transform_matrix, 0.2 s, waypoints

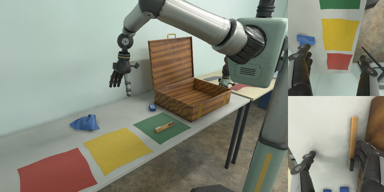R 298 -666 22, 1 0 -100, 25 97 1, 111, tips 0 -65 145, 23 63 147, 0 63 147, -23 62 147. L 569 341 320, 3 14 -99, -94 33 2, 126, tips 0 76 145, 23 -74 147, 0 -74 147, -23 -74 147. Base. Camera -56 1012 684, 53 -74 -41, -81 -59 2
right matrix: -0.967 0.254 0.007 0.298 0.255 0.967 0.004 -0.666 -0.005 0.006 -1.000 0.022; gripper: 0.111; thumb: 0.000 -0.065 0.145; index: 0.023 0.063 0.147; middle: 0.000 0.063 0.147; ring: -0.023 0.062 0.147
left matrix: -0.334 -0.942 0.026 0.569 -0.932 0.335 0.138 0.341 -0.139 0.022 -0.990 0.320; gripper: 0.126; thumb: 0.000 0.076 0.145; index: 0.023 -0.074 0.147; middle: 0.000 -0.074 0.147; ring: -0.023 -0.074 0.147
base: 0.000 0.000 0.000

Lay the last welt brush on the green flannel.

right matrix: -0.967 0.255 0.007 0.299 0.255 0.967 0.004 -0.666 -0.006 0.006 -1.000 0.019; thumb: 0.000 -0.066 0.145; index: 0.023 0.064 0.147; ring: -0.023 0.063 0.147
left matrix: -0.335 -0.942 0.026 0.569 -0.932 0.335 0.137 0.341 -0.137 0.021 -0.990 0.320
